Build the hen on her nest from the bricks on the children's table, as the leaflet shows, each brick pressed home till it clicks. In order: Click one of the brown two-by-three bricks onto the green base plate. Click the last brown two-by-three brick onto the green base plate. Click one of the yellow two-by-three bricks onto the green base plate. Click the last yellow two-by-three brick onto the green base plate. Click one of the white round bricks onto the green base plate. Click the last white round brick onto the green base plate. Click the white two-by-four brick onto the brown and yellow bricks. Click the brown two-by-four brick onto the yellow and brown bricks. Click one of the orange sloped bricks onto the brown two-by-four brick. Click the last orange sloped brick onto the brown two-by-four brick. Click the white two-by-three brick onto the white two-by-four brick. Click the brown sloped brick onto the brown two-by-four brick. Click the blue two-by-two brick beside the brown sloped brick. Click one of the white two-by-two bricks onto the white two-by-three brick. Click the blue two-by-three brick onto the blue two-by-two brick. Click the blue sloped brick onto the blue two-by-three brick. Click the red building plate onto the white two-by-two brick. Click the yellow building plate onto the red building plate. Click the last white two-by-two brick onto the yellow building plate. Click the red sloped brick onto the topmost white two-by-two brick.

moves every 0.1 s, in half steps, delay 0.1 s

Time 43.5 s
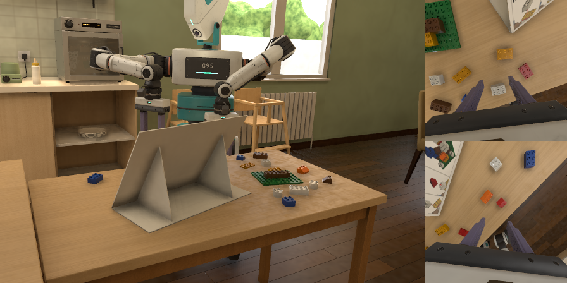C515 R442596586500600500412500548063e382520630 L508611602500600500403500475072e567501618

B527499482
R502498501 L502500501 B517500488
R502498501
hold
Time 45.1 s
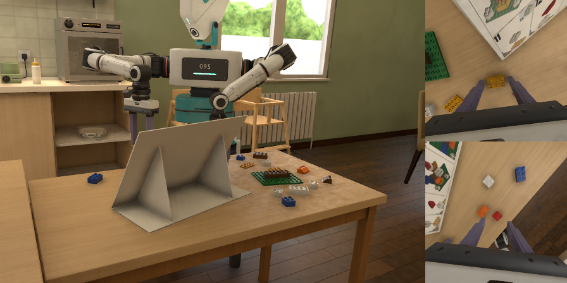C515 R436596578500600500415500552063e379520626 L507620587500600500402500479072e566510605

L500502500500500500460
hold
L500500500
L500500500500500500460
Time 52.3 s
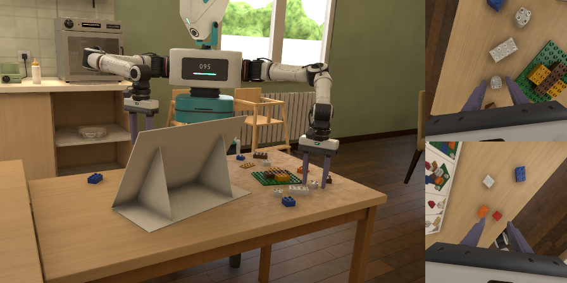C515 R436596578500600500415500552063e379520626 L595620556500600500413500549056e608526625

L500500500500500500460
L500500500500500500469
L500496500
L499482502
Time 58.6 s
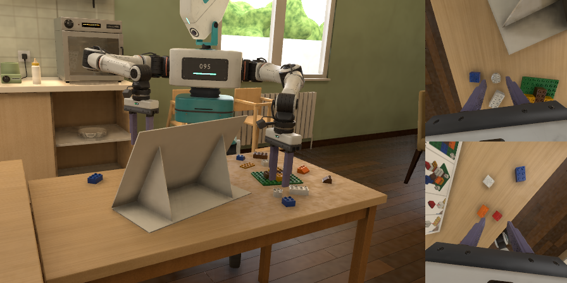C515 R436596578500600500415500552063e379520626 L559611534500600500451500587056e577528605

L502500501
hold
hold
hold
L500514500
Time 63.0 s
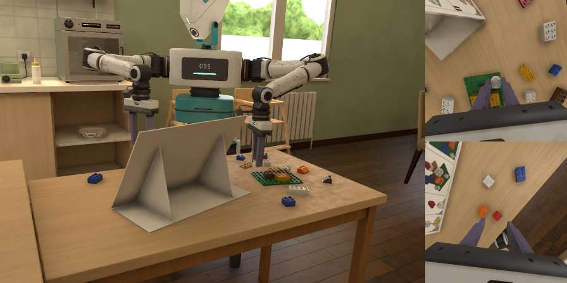C515 R436596578500600500415500552063e379520626 L547611583500600500475500597030e605517623

L500516500
L500520500
L500520500500498500500
L500518500
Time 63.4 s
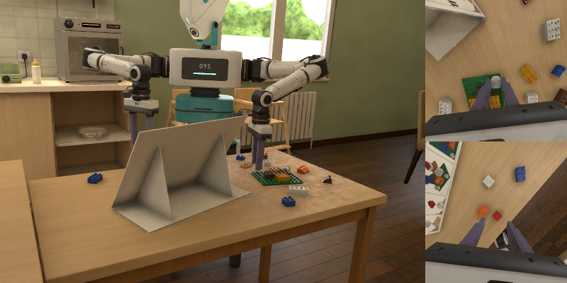C515 R436596578500600500415500552063e379520626 L547615583500600500474500597030e604519622

L500516500
L500512500
L500514500
L500518500
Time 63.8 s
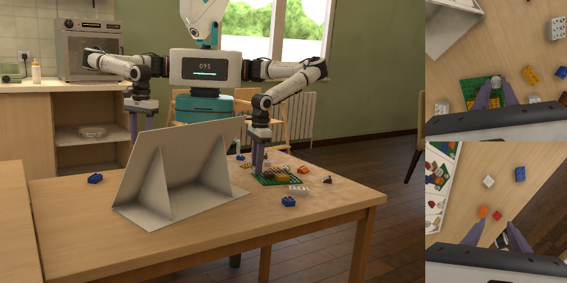C515 R436596578500600500415500552063e379520626 L547618583500600500474500597030e604520621

L500522500
L500520500
hold
hold
hold
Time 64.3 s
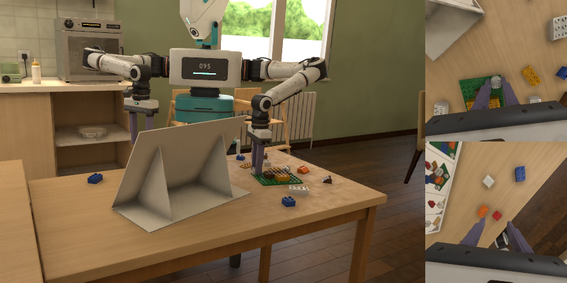C515 R436596578500600500415500552063e379520626 L547619583500600500474500597030e604521621

L500510500
L500502500500500500516
L500500500
hold
hold
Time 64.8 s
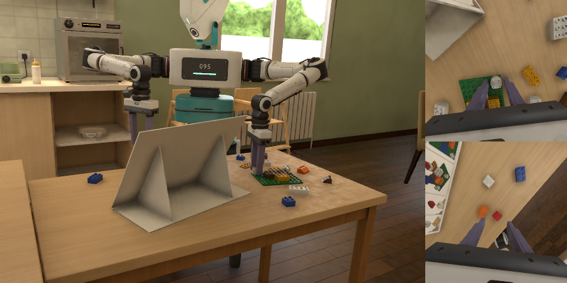C515 R436596578500600500415500552063e379520626 L547619583500600500474500597046e604521621

L500496500
L500482500e501484503
L505464493500502500510
L522452471500508500500
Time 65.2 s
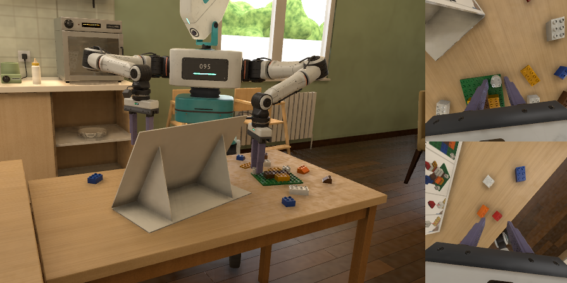C515 R436596578500600500415500552063e379520626 L547615583500600500475500597056e604518622

L542452446500512500500
L556468429502518501500
L564486421500520500500
L567498417500522500500
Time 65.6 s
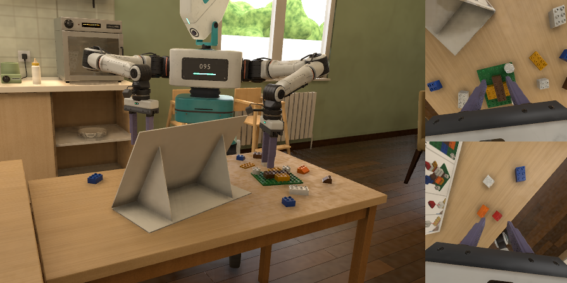C515 R436596578500600500415500552063e379520626 L559607568499600500487500599056e605518623

L566502414501522498500
L564504418499522497500
L561504423498520499500
L553506434498516499500
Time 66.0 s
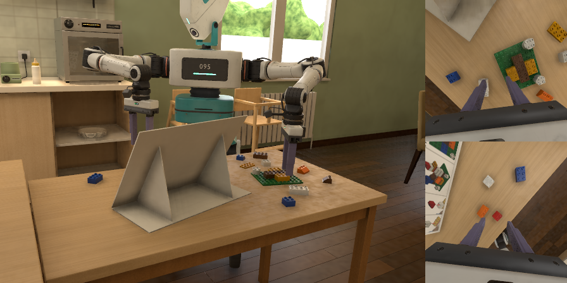C515 R436596578500600500415500552063e379520626 L573608550499600501503499600056e599522618

L541510448497514498500
L527512465497510498500
L514514480
L504508491498502499500
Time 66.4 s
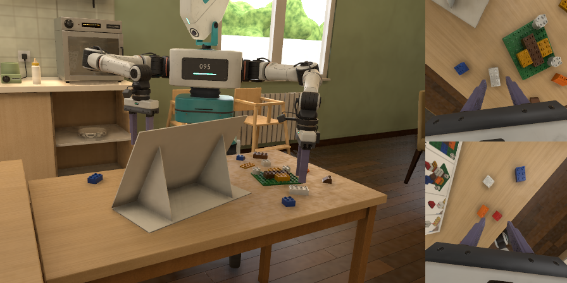C515 R436596578500600500415500552063e379520626 L580610542500600501510499599056e594526614

hold
hold
hold
L501514498
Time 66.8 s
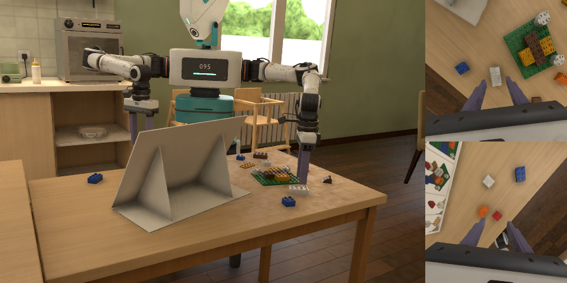C515 R436596578500600500415500552063e379520626 L580610542500600500511500599056e594526614

L501528498
L500538500
L500538500
L500530500
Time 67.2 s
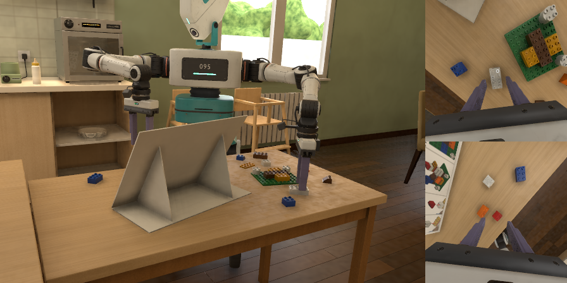C515 R436596578500600500415500552063e379520626 L580618542500600500511500599056e593530613

L500518500500500500460
L500508500500500500460
L500502500500500500460
hold
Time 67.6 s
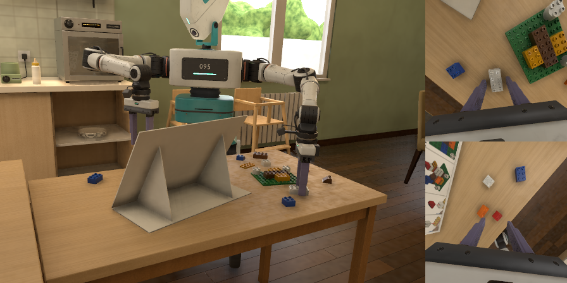C515 R436596578500600500415500552063e379520626 L580620542500600500511500599035e592531612

L500500500500500500465
hold
L499496502
L498478503e507478505
L492458512500496500500
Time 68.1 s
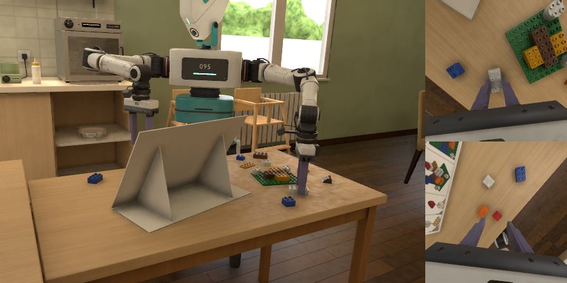C515 R436596578500600500415500552063e379520626 L580620542500600500511500599030e593529613

L473450540500486500500
L457454570500478500500
L446470589502472501500
L437486598502468501500
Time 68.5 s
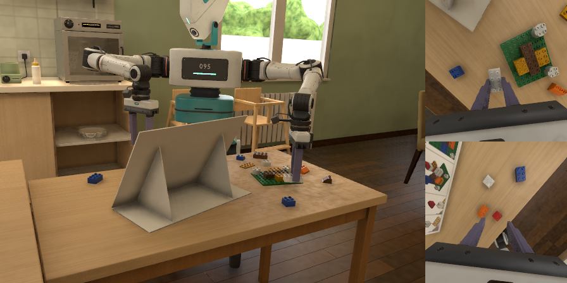C515 R436596578500600500415500552063e379520626 L573609553501600499499501600030e603520620

L441498593502470501500
L450504580503474502500
L465510554503482502500
L478514531502490501500
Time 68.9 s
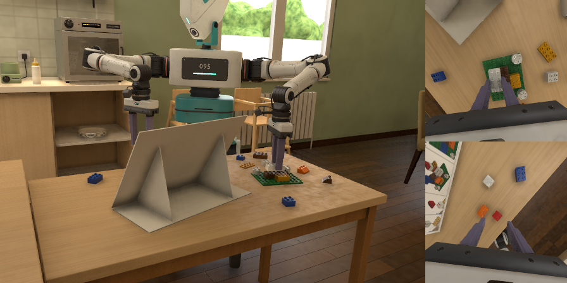C515 R436596578500600500415500552063e379520626 L561609571500600499478501597030e608518625

L490510515
hold
hold
hold
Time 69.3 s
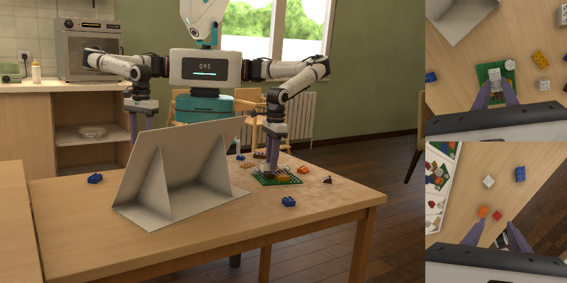C515 R436596578500600500415500552063e379520626 L559611574500600500475500597030e608518626

L500506500501498498500
L501512503
L502512501500500500500
L500512500e498498499
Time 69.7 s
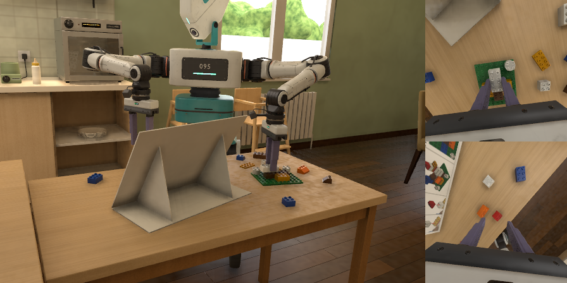C515 R436596578500600500415500552063e379520626 L559612574500600500474500597030e608519625

L500520500
L498526499
L500532500
L500532500
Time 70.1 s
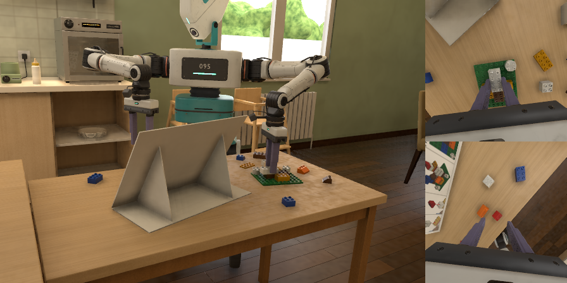C515 R436595578500600500415500552063e379520626 L559614574500600500474500597030e607519624

L500534500
hold
hold
R503502514 L500518500
R503500534 L500504500500500500516
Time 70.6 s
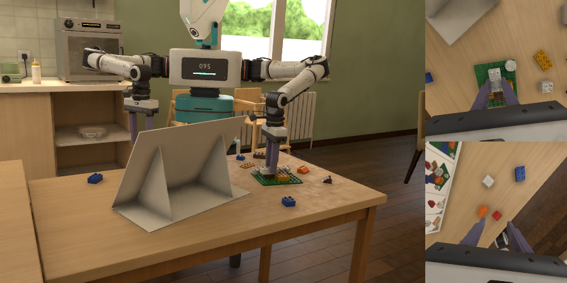C515 R436596580500600500415500552063e379520627 L559614574500600500474500597030e607519624

R503498548 L500500500
R501498554 L500496500
R501500544 L499480502
R500500529 L493462507500504500526
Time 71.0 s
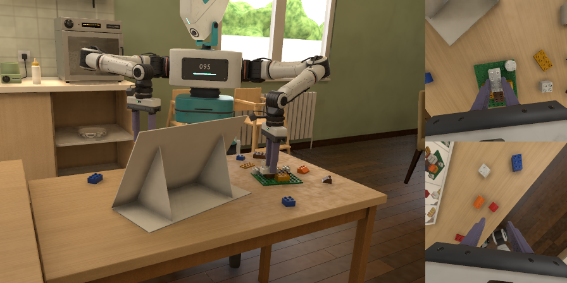C515 R437596590500600499415500552063e374520632 L559612574500600500474500597045e607519625

R500500514 L475456533500520500500
L457460563502538501500
L443480582502548501500e501482506
L436502589500554500500
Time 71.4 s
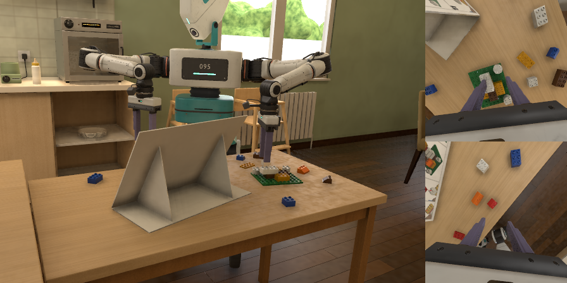C515 R437595592500600500415500552063e374520632 L550604587500600500499500600056e609515627

L435514591500556500500
L435516591503554499500
L435516591503554499500
L437516588502552501500e459498464
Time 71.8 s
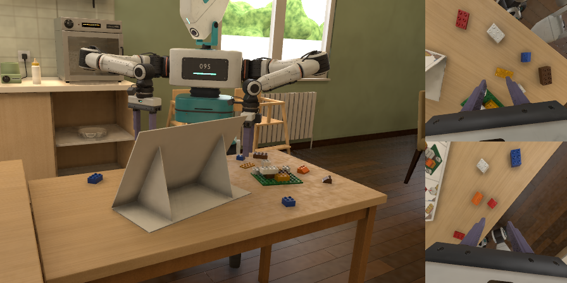C515 R437595592500600500415500552063e374520632 L535608607501600500541500591056e604515622

L448512576502544501500e458496466
L459510559502534501500e462500471
L470510540502524501500
L483508525502516501500
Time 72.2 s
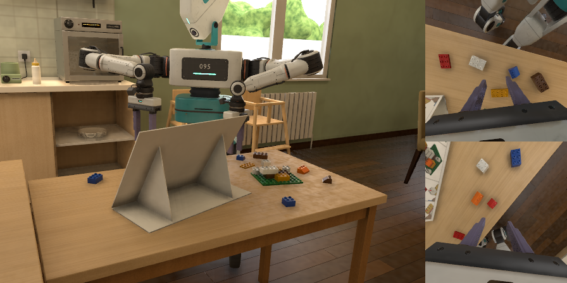C515 R437596592500600500415500552063e374520632 L526610620501600500565500576056e595514615

L492502512
L498500503
hold
hold
B500500504
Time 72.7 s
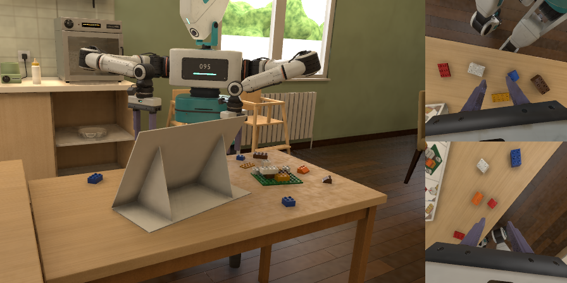C515 R437595592500600500415500552063e374520632 L525610622500600500567500574056e594515615

B501500514
B502500527
R503500499 B503500541
B505500553
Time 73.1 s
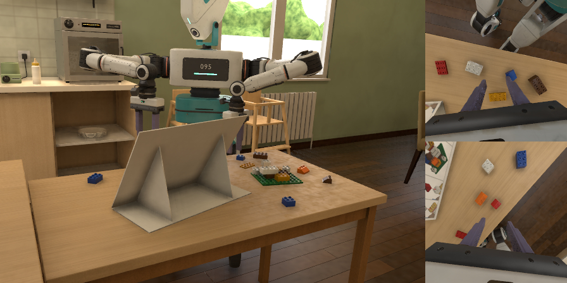C515 R443596588500600500412500547063e379520622 L529610623500600500562500578056e600515622

L502500501 B506500562
R501500498 B506501567
B506501570
B506500569
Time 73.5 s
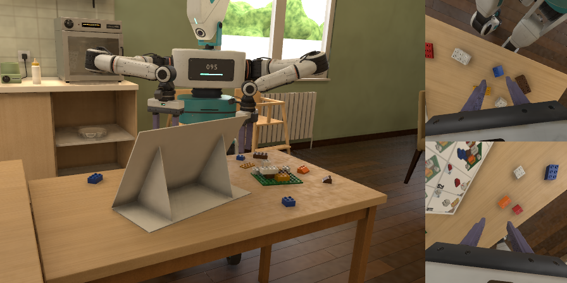C515 R465595578500600500404500529063e397520598 L542610629500600500546500589056e613515643

B505500566
L500500500 B505500559
B504500549
B503500538
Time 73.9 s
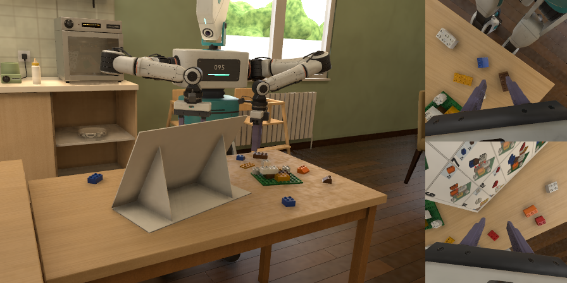C515 R488595572500600500400500509063e416520579 L554610638500600500528500596056e620515664

B502500525
R497500501 L498500499 B501500510
hold
hold
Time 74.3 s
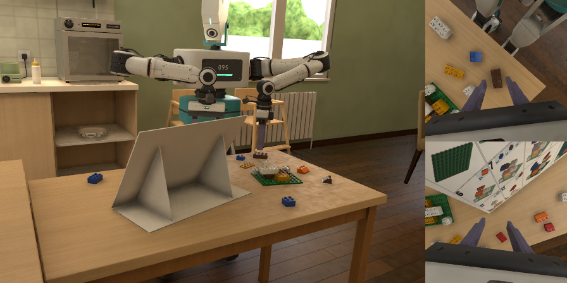C515 R496595571500600500400500503063e421520575 L557610641500600500522500598056e621515669

hold
hold
L499514502
L498528506
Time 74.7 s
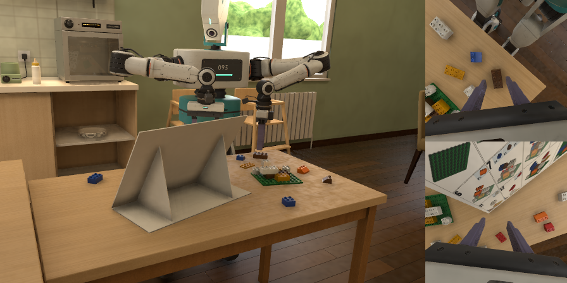C515 R495595571500600500400500503063e421520576 L557611641500600500522500598056e621516668

L499536504
L499538502
L499530502
L501518503500500500460
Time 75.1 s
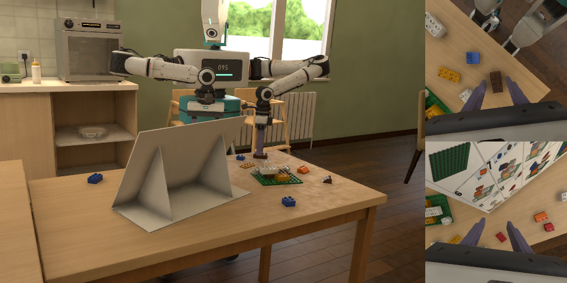C515 R495595571500600500400500503063e421520576 L557619642500600500522500598056e620521666

L500508500500500500460
L500502500500500500460
L500500500500500500460
L500500500498500499467
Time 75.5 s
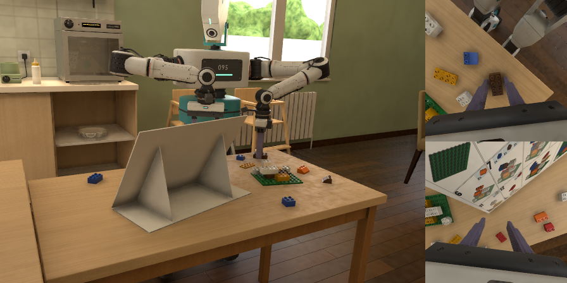C515 R495595571500600500400500503063e421520576 L557620642500600501522500598031e620521666

hold
L501496498500498500500
L503480492
L506462477500496500500
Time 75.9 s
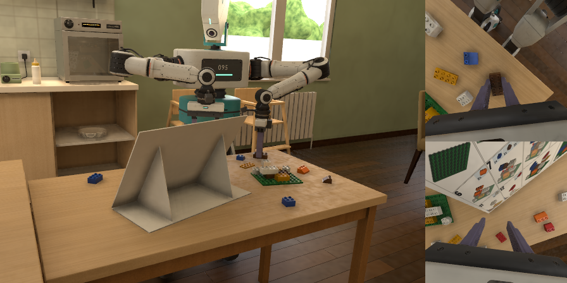C515 R495595571500600500400500503063e421520576 L557619641500600500521500598030e621520667

L513456443500488500500
L520460407500480500500e485472483
L523468389502476501500e479480471
L525476383500476500500e477492467
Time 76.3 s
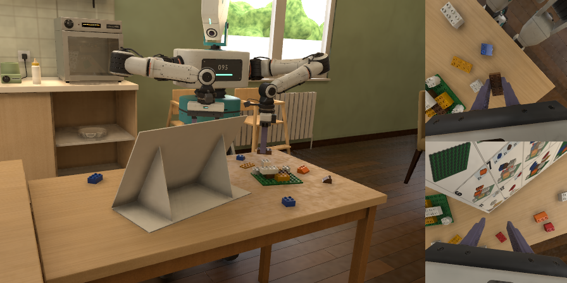C515 R495595571500600500400500503063e421520576 L560610626500600501510499600030e618515663

L526480382498476499500e475500463
L526480382496476499500e467506456
L527484383498476499500e462508452
L527486387498476499500e456508450
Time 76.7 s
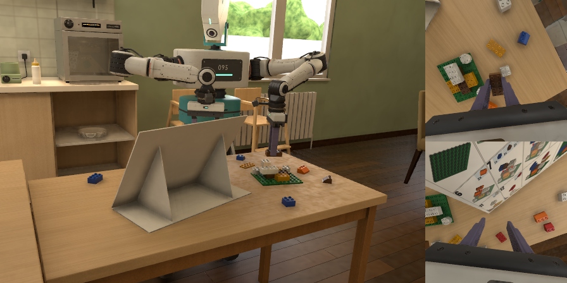C515 R495595571500600500400500503063e421520576 L566606600500600501491499600030e610516653

L522492401497478498500
L518498418497484498500
L513508446497490501500
L508516474498494499500
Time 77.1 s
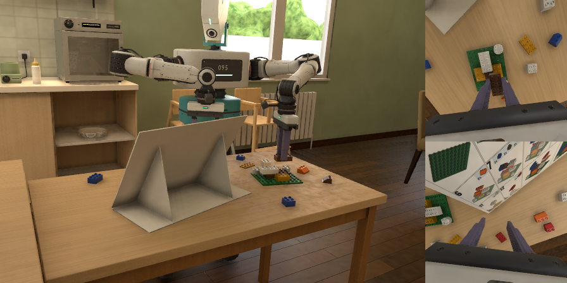C515 R495595571500600500400500503063e421520576 L571604580500600501476499597030e602519645

L505512489
hold
hold
hold
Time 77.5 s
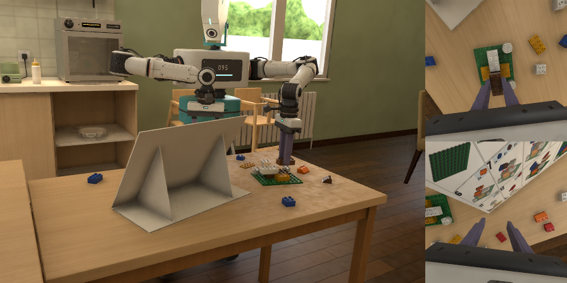C515 R495595571500600500400500503063e421520576 L571606577500600500475500597030e601520644

L502506501
L501510503
L501516503
L502520501
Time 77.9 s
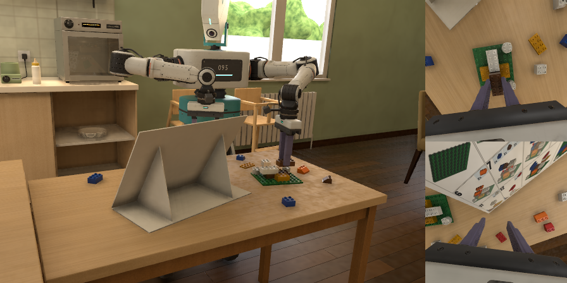C515 R495595571500600500400500503063e421520576 L571608578500600500475500597030e601521644

L500522500
L497518498
L498514499
L500512500
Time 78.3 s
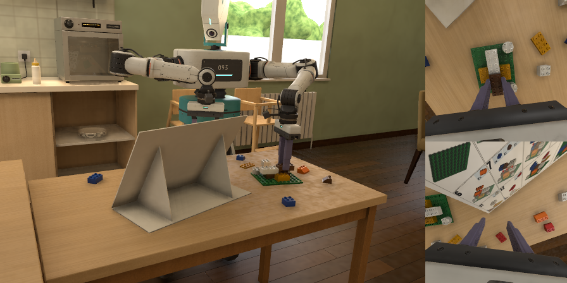C515 R495595571500600500400500503063e421520576 L571612578500600500475500597030e601524643

L500520500
L500530500
L500536500
L500536500
